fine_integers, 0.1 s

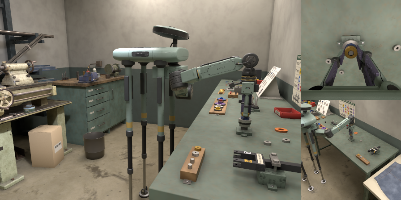R 613 -368 969, 0 0 -100, 4 100 0, 34. Base. Camera 560 -1507 1241, -36 91 -20, 93 36 0
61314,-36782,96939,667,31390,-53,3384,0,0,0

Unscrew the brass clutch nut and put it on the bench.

61300,-36796,97129,-7611,30452,-43,2483,0,0,-1
